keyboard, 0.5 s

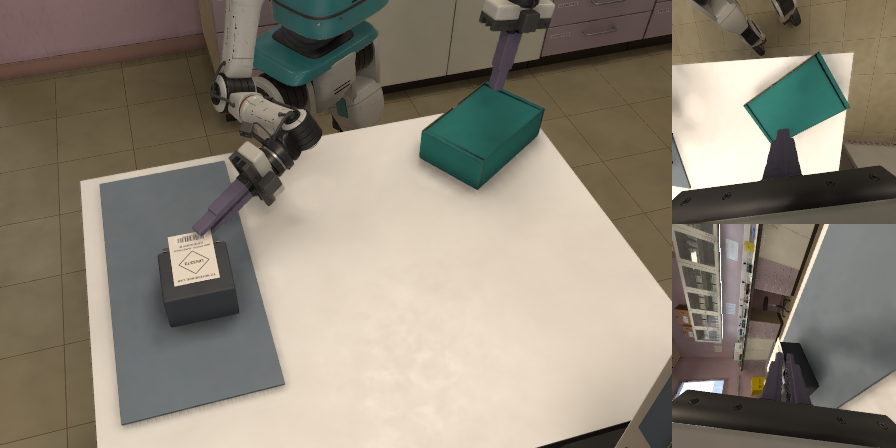R -240 944 874, -67 35 -65, 24 94 25, 7. L 313 841 1172, -14 98 -16, 91 19 38, 0. Base. Camera 1030, 0 73 68, 100 0 0

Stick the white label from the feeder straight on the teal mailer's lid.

R> x7
